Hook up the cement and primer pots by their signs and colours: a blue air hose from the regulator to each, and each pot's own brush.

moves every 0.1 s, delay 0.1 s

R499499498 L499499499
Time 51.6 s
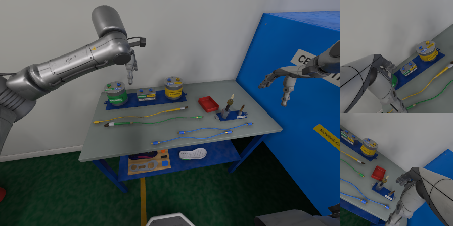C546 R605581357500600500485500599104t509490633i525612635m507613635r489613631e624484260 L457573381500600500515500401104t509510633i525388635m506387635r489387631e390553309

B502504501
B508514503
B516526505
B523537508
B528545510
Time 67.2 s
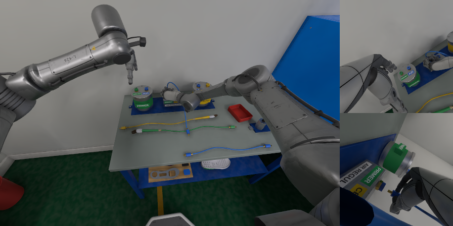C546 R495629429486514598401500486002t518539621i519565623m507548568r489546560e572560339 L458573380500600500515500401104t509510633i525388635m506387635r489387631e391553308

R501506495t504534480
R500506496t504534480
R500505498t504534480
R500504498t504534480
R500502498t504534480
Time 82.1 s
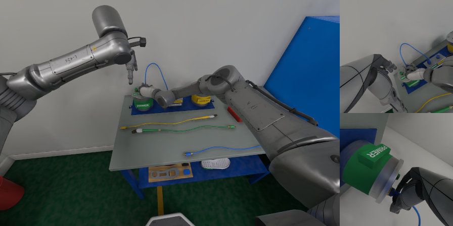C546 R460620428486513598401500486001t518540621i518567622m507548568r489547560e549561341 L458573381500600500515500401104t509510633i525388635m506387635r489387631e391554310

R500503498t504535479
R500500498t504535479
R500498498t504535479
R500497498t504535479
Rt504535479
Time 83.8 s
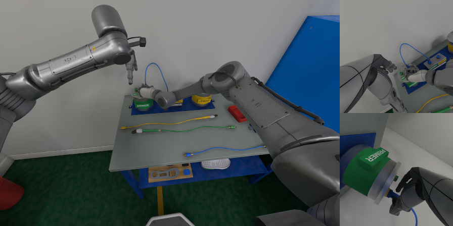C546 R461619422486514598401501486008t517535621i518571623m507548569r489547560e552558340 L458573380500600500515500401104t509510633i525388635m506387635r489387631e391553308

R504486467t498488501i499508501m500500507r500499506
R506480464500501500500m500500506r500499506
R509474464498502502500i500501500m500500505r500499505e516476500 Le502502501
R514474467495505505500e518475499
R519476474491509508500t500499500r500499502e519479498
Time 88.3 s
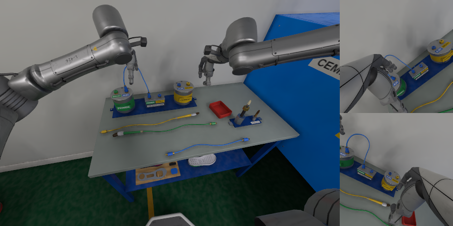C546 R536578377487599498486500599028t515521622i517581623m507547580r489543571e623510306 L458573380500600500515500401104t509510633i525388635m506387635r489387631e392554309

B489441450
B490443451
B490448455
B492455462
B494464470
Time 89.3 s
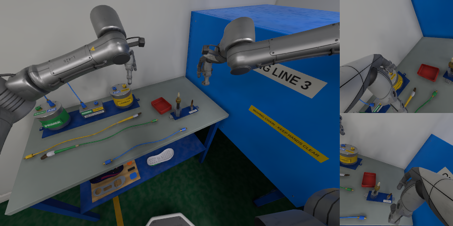C546 R534578377486599498486500599028t515521622i517581623m507547580r489543571e620510307 L456573380500600500515500401104t509510633i525388635m506387635r489387631e389554308

hold
hold
hold
hold
hold
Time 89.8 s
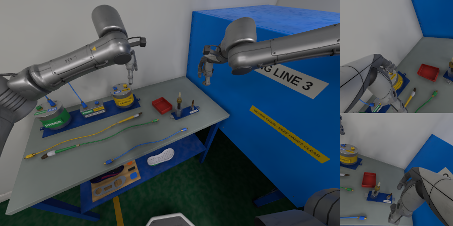C546 R535578377486599498486500599028t515521622i517581623m507547580r489543571e621510306 L458573380500600500515500401104t509510633i525388635m506387635r489387631e390554309

hold
Li498500500m499510500r500504501
Li495500500m499537491r499525499
Li493500500m499558467r499561478
Li494500500m501548451r500562450
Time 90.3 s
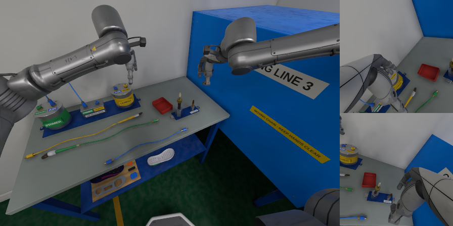C546 R535578377486599498486500599028t515521622i517581623m507547580r489543571e621510306 L458573380500600500515500401098t509510633i522388635m506404634r488396632e391554309

Li498500500m501524462r502535445
Li498500500m501506480
Li499500500m500502492r501499489
Lr500500496
L501500498t501496501i500502501m500500498
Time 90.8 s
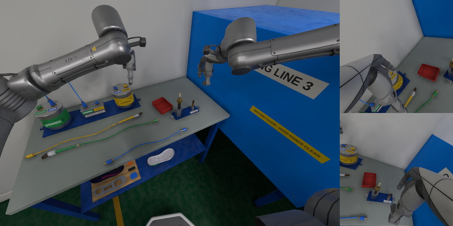C546 R535578377486599498486500599028t515521622i517581623m507547580r489543571e621510306 L458573380500600500515500401073t509510633i517388634m506453582r489456573e391554309

L505505497500499500500t501492501i500505501
L512512496500498499500t502490501i500508501
L520521494501497498500t502490500i500509500
L527528492501496498500t502491500i500510500
L532533491501495498500t502491497i500510498
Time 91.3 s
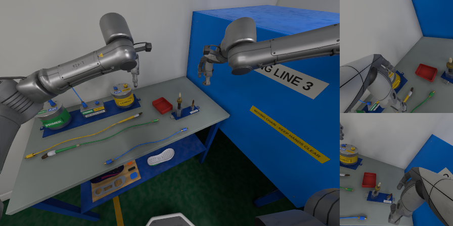C546 R535578377486599498486500599028t515521622i517581623m507547580r489543571e622510306 L463579379501600500517500402057t510499634i517397636m506453580r489456571e394558310

L534536490501494498500t502491493i500510494
L535537490501494497500t503490490i500510491
L535536490501494497500t503491491i500509490e527524506
L535537490501494497500t501496495i500504495e528523505
L535536490501494497500i500504498
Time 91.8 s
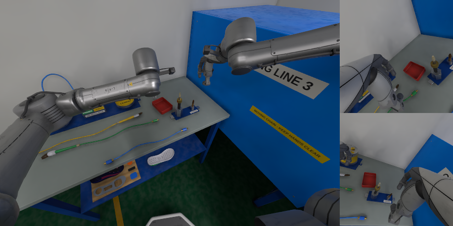C546 R535578377486599498486500599028t515521622i517581623m507547580r489543571e621510306 L482598375506600502528500404032t514482624i517415626m506453580r489456571e407571314

L535536490501495497500t500500499
L534536490501495498500t500499500
L534537490501494498500t500498501
L534537490501494497500t500494501i501507498m500500498r500500499e532522497
L533536490501495497500t500499500i500500499m501500500r501500500e531520496
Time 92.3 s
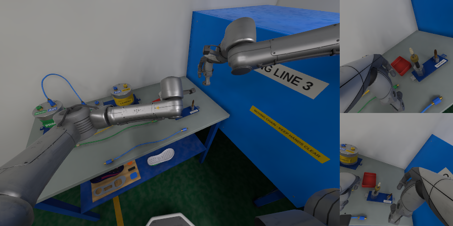C546 R535578377486599498486500599028t515521622i517581623m507547580r489543571e621510306 L502619371509599504539500408028t515481623i517419624m506453580r489456571e424585315

L531536490502495497500i500498500m500500501r500500501e530521494
L525537492502496498500m500500501r500500501e525521492
L517538494501497498500e519519492
L509536497e511516492
L502531498
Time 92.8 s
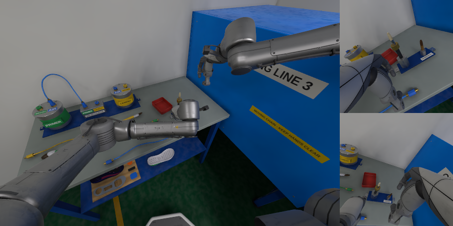C546 R535578377486599498486500599028t515521622i517581623m507547580r489543571e621510307 L517640368513599507546500411027t515480623i517419623m507453580r489456571e438596312

L499522499
L499513498
L499505498
hold
hold
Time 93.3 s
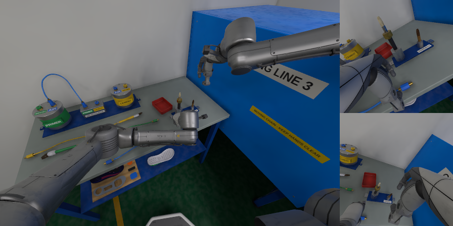C546 R535578377486599498486500599028t515521622i517581623m507547580r489543571e621510307 L518651367513599507547500412027t515480623i517419623m507453580r489456571e439601309

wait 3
L499498498
hold
L499498499
hold
hold
L501504499500501500500t501497499i500502500
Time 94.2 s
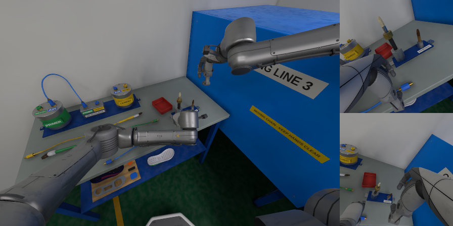C546 R535578377486599498486500599028t515521622i517581623m507547580r489543571e621510307 L518651367514599507547500412027t515480623i517419623m507453580r489456571e439601309

L504510499t501494499i500505500
L506515500500502501500t501495500
L506517501500502501500t501496500i501505500
L504514501t501496500i501505500e508501499
L503509500t501496500
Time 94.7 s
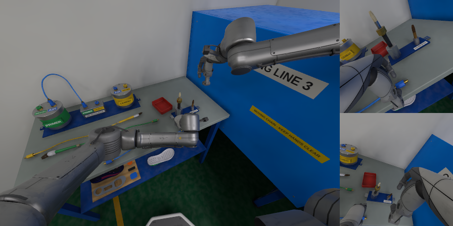C546 R535578377486599498486500599028t515521622i517581623m507547580r489543571e621510307 L520657368512599507544500410019t516474622i517425623m507453580r489456571e442603308

L501504500t500496500i500504500
Lt501496500i500504500
Lt500496500i500504500
Lt501496500i501505500
Lt501496500i501505500
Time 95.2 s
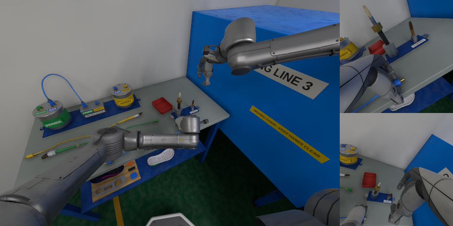C546 R535578377486599498486500599028t515521622i517581623m507547580r489543571e621510307 L521660368513599507544500410009t517468622i518431623m507453580r489456571e444603308

Lt501496500i501505500
Lt500494498i500506497
Lt502479492i504520488m500500497r500500497
Lt504466482i507531476
Lt505462479i508534474m500500496r500500497
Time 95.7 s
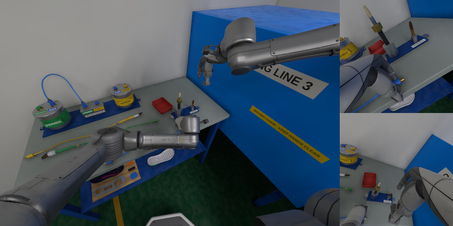C546 R535578377486599498486500599028t515521622i517581623m507547580r489543571e621510307 L521660368513599507544500410003t517464622i519436623m507453579r489456571e443603308

L499498498t505462479m500500497r500500497
L499493498500501501500t505464480m500500497r500500497
L499487499500502503500t504465480i508535474m500500497r500500497
L498479500501503505500t504465480m500500497r500499497
L494472500501504506500t504465480i508536474m500500497r500499497
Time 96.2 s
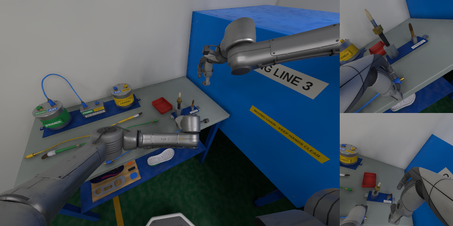C546 R535578377486599498486500599028t515521622i517581623m507547580r489543571e621510307 L521657368511599506543501410001t518461621i519434622m507453574r489456565e443602309

L483471500501504507500t504465480m500500497r500499497e488482511
L471475501501504508500t504465480m500500497e479482510
L460480503501504508500t504465480m500499497r500499498e469484507
L452485504501505508500t504465480e462486504
L448487504501505509500t504466480m500499499r500498499e459486501
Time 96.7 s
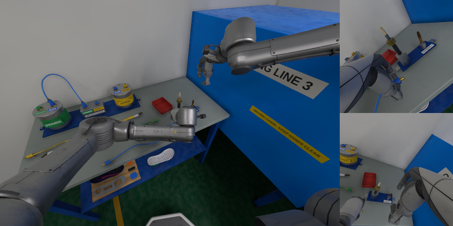C546 R535578377486599498486500599028t515521622i517581623m507547580r489543571e621510307 L509644369498600508535508407001t518461621i519434622m507452569r489455561e434593313

L449487504501505509500t504466480e461485499
L450487505502506510500t504466480e462483498
L450488506502507513500t504466480e464480498
L449488506502508515500t504466480e468478498
L450489506503509517500t504466480e468477496
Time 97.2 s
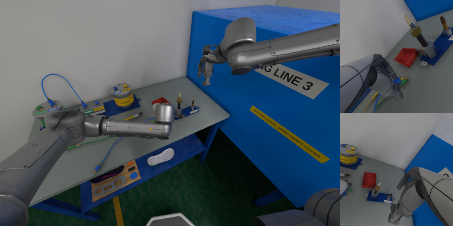C546 R535578377486599498486500599028t515521622i517581623m507547580r489543571e621510307 L481637372480597513522517404001t518460621i519434622m507452568r489453560e412584312

L450490507503510517500t504466480e470477495
L450490508503510518500t504466480e471475494
L450490508503509518500t504466480
L450490509503509517500t504466480
L450492510502510517500t504466480e473480488
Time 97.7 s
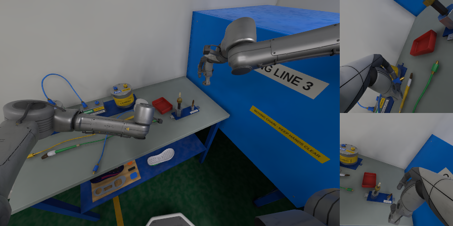C546 R535578377486599498486500599028t515521622i517581623m507547580r489543571e621510306 L453631376453585524497525403001t518460621i519434622m507452568r489453560e395571308

L450493511503510518500t503466480e475479488
L450493512503510518500t503466480e477482487
L450493513503510517500t503466480e477484485
L450494515503510517500t503466480e479486485
L450495516503510517500t503466479e482489486
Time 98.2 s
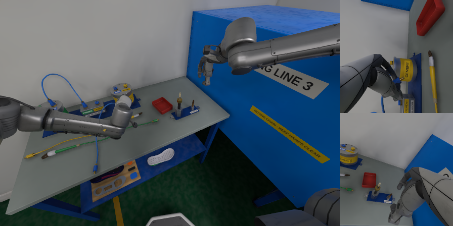C546 R535578377486599498486500599028t515521622i517581623m507547580r489543571e622510306 L425627383434564538470524408001t518460621i519434622m507452568r489453560e381561301

L451496517503510517500t503466479e484492486
L452497518503510517500t503466480e486493487
L453498520503510517500t503466480e491497492
L454499522503510517500t503466480e494498494
L458501523503510516500t503466480e498503498
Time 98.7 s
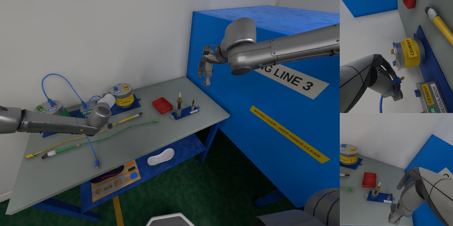C546 R535578377486599498486500599028t515521622i517581623m507547580r489543571e622510307 L398624394425538554447514416001t518460621i519434622m507452568r489453560e373556293

L463504521503509514500t503466480e500508499
L471507519502507511500t503466480e504512503
L478507516502506509500t503466480
L486505511501504506500t503466480
L492503507500502504500t503466480
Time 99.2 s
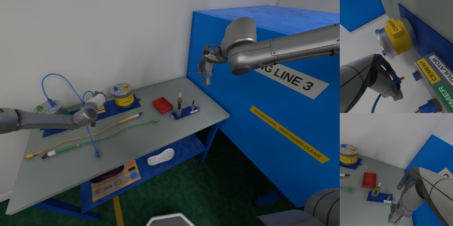C546 R535578377487599498486500599028t515521622i517581623m507547580r489543571e622510306 L379627406427517566433502426001t518460621i519434622m507452568r489453560e373559293

L497501502t503466480
Lt503466480
L501499499t503466480
Lt503466480
Lt503466480
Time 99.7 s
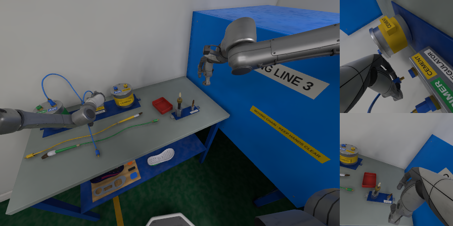C546 R535578377487599498486500599028t515521622i517581623m507547580r489543571e622510306 L377628408428514568432500427001t518460621i519434622m507452568r489453560e374561294

L501499499501501500500t503466480
L501502498t503466480
L500505498501500500500t503466480
L500507498t503466480
L500507498t503466479
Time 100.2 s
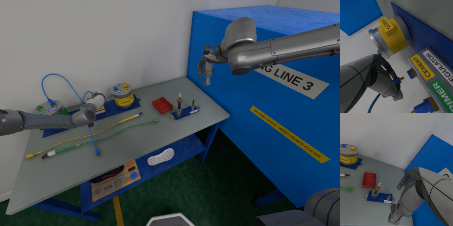C546 R535578377487599498486500599028t515521622i517581623m507547580r489543571e622510306 L377629408428513568431500427001t518460621i519434622m507452568r489453560e374563294

L501507498t502466479
L500505498t502466480
L500503499t502466480
L500502499t502466480
Lt502466480
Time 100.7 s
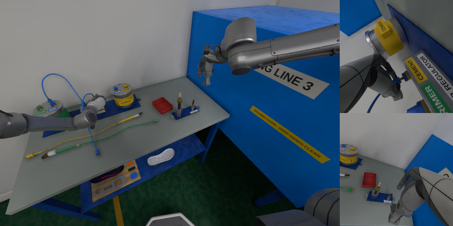C546 R535578377487599498486500599028t515521622i517581623m507547580r489543571e622510306 L376633408428513568431501427001t518460621i519434622m507452568r489453560e375566294

L501501499t502466480
Lt502466480
Lt502466480
Lt502466480
L501503499t502466480
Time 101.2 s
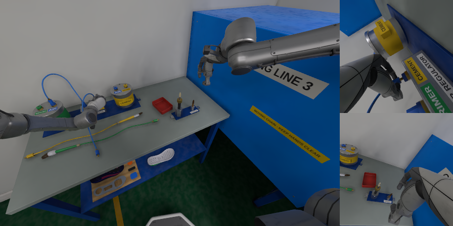C546 R535578377486599498486500599028t515521622i517581623m507547580r489543571e622510307 L376633408428513568431501427001t518460621i519434622m507452568r489453560e375566294

L501506499t502466480
L501508498t502466480
L501511498t502466480e506508504
L501514499t502466480e508510506
L501515499t502466480
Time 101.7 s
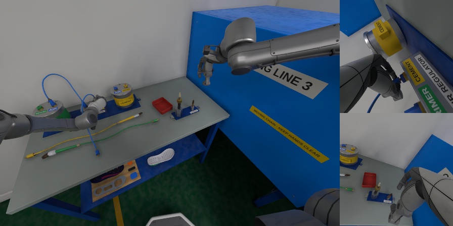C546 R535578377486599498486500599028t515521622i517581623m507547580r489543571e621510307 L376635409428512568431501427001t518460621i519434622m507452568r489453560e375567295

L501517498t505465479
L500518499t505466480
L500518499t505466480
Lt505466480
Lt505466480
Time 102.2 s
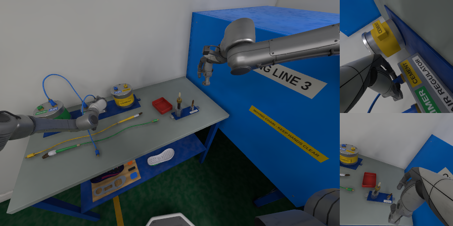C546 R535578378486599498486500599028t515521622i517581623m507547580r489543571e621510308 L376636409428512568431502427001t518460621i519434622m507452568r489453560e376569297

Lt505466480
Lt505466480
Lt505466480
L501511498t505466480
L501508498t505466480
L501505499t505466480
L501501498t505466480
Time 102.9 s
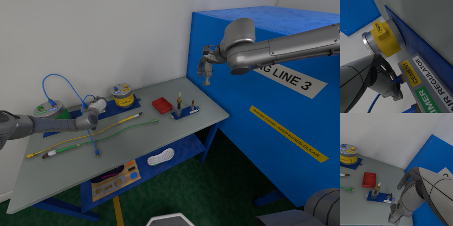C546 R535578378486599498486500599028t515521622i517581623m507547580r489543571e621510308 L376636409428513568431501427001t518460621i519434622m507452568r489453560e376569296

L501498498t505466479
L501496499t505466480
Lt505466480
Lt505466480
Lt504466480
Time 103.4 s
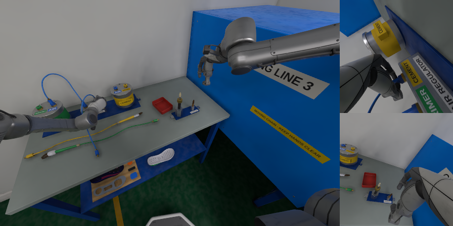C546 R535578377487599498486500599028t515521622i517581623m507547580r489543571e622510306 L377636408428514568431501427001t518460621i519434622m507452568r489453560e376567294

Lt504466480
L501497499501500500500t503473486i506530482
L501498499t501490497i502511496
Lt500501500i499500500
L501499498i500499500
L501499498t500500499
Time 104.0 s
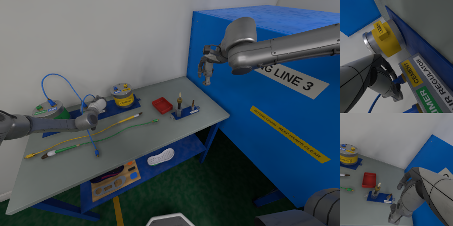C546 R535578377487599498486500599028t515521622i517581623m507547580r489543571e622510306 L377636408428513568431501428004t518462622i518432623m507452568r489453560e376568294

L503499496t500500499i500500499
L506498493t500502499i500498499
L511497488t499509500i499493499m500501504r500502503
L516496484t498512501i499490501m500501506r500503507e498494499
L520491480t498513501i498489501m500500506r500503507e497491499
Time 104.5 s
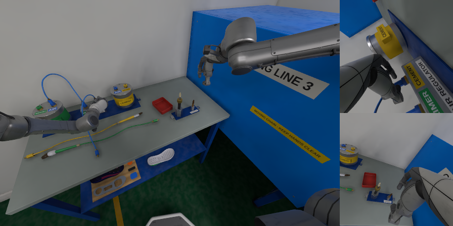C546 R535578377487599498486500599028t515521622i517581623m507547580r489543571e622510306 L380635404428513568431501427012t517468621i518427622m507452570r489454562e375567293

L522485477i499494501m500500507r500501506e494489496
L524480476m500500506r500500504e493487495
L523477476t500502500r500500503e493486495
L518480481m500500502e495489496
L512486488e499492500
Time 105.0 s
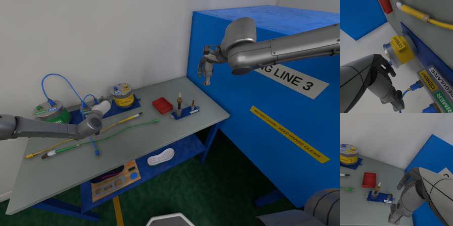C546 R535578377487599498486500599028t515521622i517581623m507547580r489543571e622510307 L393626393428513568431501428027t515479622i517419623m507453579r489456571e370559290

L506493494e500497500
Le501501501
hold
hold
hold
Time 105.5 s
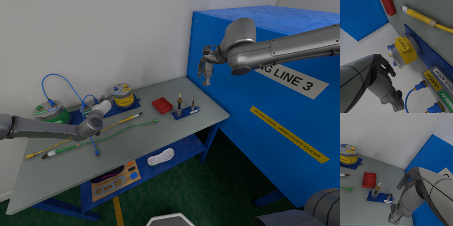C546 R535578377487599498486500599028t515521622i517581623m507547580r489543571e622510307 L395624391428513568431501427027t515479622i517419623m507453580r489456571e370557290

hold
L501499499
L502500499
hold
L500499499
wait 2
B500502502
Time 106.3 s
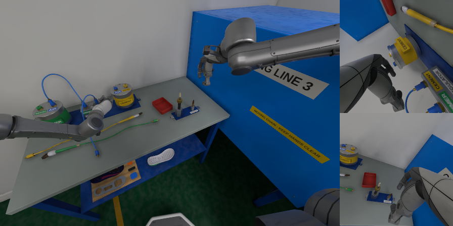C546 R535578377487599498486500599028t515521622i517581623m507547580r489543571e622510307 L395624391428513568431501427027t515479622i517419623m507453580r489456571e370557290

B500507511
B500514523
B499521536
B498527546
B498533556
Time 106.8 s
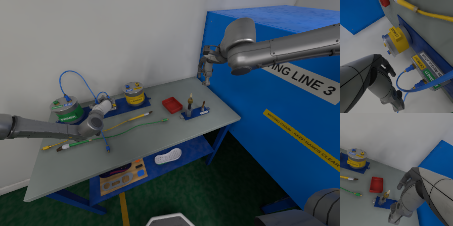C546 R535578377486599498486500599028t515521622i517581623m507547580r489543571e623510304 L394623390428513568431501427027t515479622i517419623m507453580r489456571e371557292

B497538564
B497542570
B496544574
B496545576
B496545576
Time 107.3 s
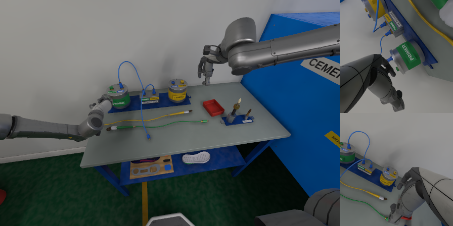C546 R535578377486599498486500599028t515521622i517581623m507547580r489543571e627510303 L395624390428513568431501427027t515479622i517419623m507453580r489456571e374557293

B497544574
B497541569
B497537563
B497532555
B498527546
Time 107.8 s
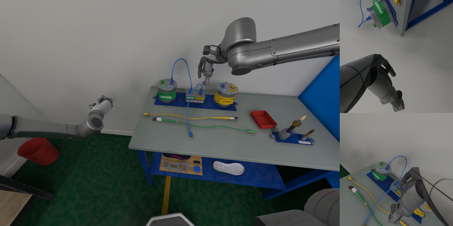C546 R535578377487599498486500599028t515521622i517581623m507547580r489543571e626510304 L395624390428513568431501428027t515479622i517419623m507453580r489456571e374557292

B499521535
B500513523
B500506511
hold
hold
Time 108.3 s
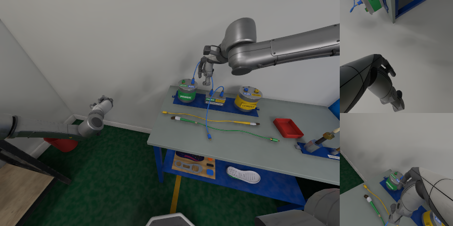C546 R536578377487599498486500599028t515521622i517581623m507547580r489543571e623510306 L396624391428513569431501428027t515479622i517419623m507453580r489456571e371557290

hold
hold
hold
hold
hold
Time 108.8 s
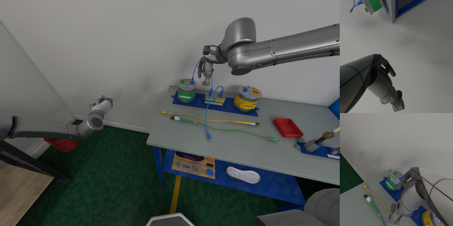C546 R535578377487599498486500599028t515521622i517581623m507547580r489543571e622510307 L395624391428513568431501427027t515479622i517419623m507453580r489456571e370557290

hold
R503504497500497500500
R505511495500492500500
R509521492500486500500
R512529489500481501500
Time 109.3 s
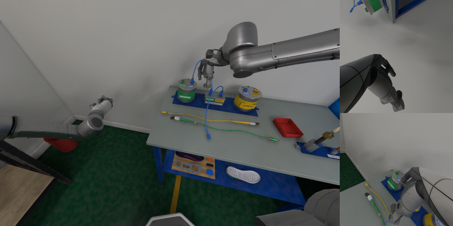C546 R537582376487599497477500597028t515521622i517581623m507547580r489543571e623511306 L395624391428513568431501427027t515479622i517419623m507453580r489456571e370557290

R514534487500477501500
R516537487499475501500
R516538487499474501500e505507498
R515538486500474501500e500504502
R515538486500474500500
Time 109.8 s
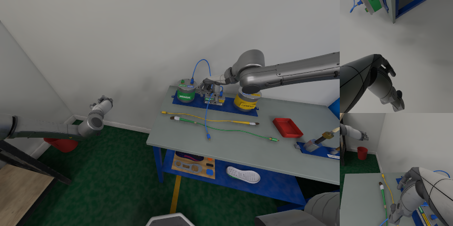C546 R544602370489599490437501577028t515521622i517581623m507547580r489543571e630518302 L395624391428513568431501427027t515479622i517419623m507453580r489456571e369557290

R516538486499474500500
R515538486499474500500
R514538485500474500500
R514537485500474501500
R514537486499475501500
